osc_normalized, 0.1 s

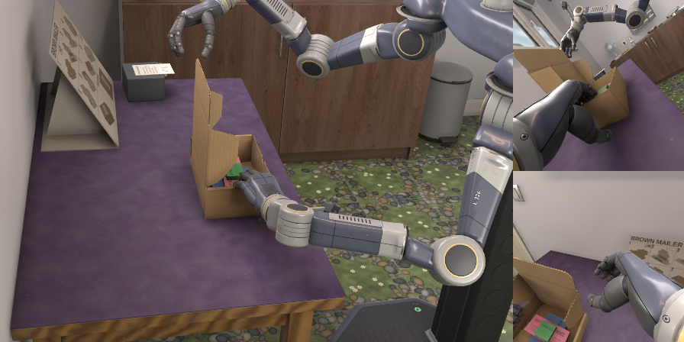R 618 -286 283, 14 62 -78, 99 -1 17, 41, tips 15 18 124, 22 75 125, 4 75 125, -13 75 121, -28 77 109. L 517 18 48, 8 -62 -78, -10 78 -62, 67, tips 15 -6 124, 21 -88 125, 4 -88 125, -13 -90 121, -27 -91 109. Base. Camera 860 1230 876, -23 -83 -51, -97 23 7

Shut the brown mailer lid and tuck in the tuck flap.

[-0.002, 0.000, 0.001, 0.000, 0.000, 0.000, 0.19, 0.000, 0.012, 0.000, -0.003, -0.012, 0.000, -0.002, -0.017, 0.000, 0.000, -0.017, 0.001, -0.002, -0.018, 0.000, -0.001, 0.001, 0.010, 0.000, 0.000, 0.000, -0.40, 0.000, 0.000, 0.000, 0.000, 0.000, 0.000, 0.000, 0.000, 0.000, 0.000, 0.000, 0.000, 0.000, 0.000, 0.000, 0.000, 0.000, 0.000]
